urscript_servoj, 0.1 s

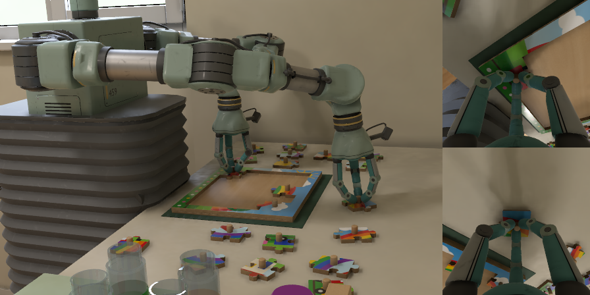R joints 89 -2 -110 42 -102 81 -79, 660 -3 23, 13 4 -99, 17 -98 -2, 9, tips 0 -11 147, 11 7 147, -12 7 147. L joints 83 38 -98 138 -136 103 68, 326 140 29, 1 -1 -100, 100 0 1, 9, tips 0 13 146, 12 -7 146, -10 -5 146. Torso joints 252. Base. Camera 805 -1208 439, -34 91 -24, 94 34 -5
servoj([1.5595, -0.0351, -1.9270, 0.7360, -1.7798, 1.4154, -1.3861]) # right
rq_move(239) # right
set_thumb([0.000, -0.011, 0.147]) # right
set_index([0.011, 0.007, 0.147]) # right
set_middle([-0.012, 0.007, 0.147]) # right
servoj([1.4489, 0.6662, -1.7107, 2.4093, -2.3708, 1.7995, 1.1945]) # left
rq_move(238) # left
set_thumb([0.000, 0.013, 0.146]) # left
set_index([0.012, -0.007, 0.146]) # left
set_middle([-0.010, -0.005, 0.146]) # left
set_torso([0.252])
set_base([0.000, 0.000, 0.0000])

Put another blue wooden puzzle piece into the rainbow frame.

servoj([1.5810, -0.0257, -1.9262, 0.7625, -1.7781, 1.4287, -1.3774]) # right
rq_move(255) # right
set_thumb([0.000, -0.004, 0.143]) # right
set_index([0.002, 0.001, 0.141]) # right
set_middle([-0.003, 0.002, 0.142]) # right
servoj([1.4462, 0.6654, -1.7123, 2.4089, -2.3745, 1.7986, 1.1961]) # left
rq_move(229) # left
set_thumb([0.000, 0.016, 0.146]) # left
set_index([0.015, -0.009, 0.146]) # left
set_middle([-0.013, -0.007, 0.146]) # left
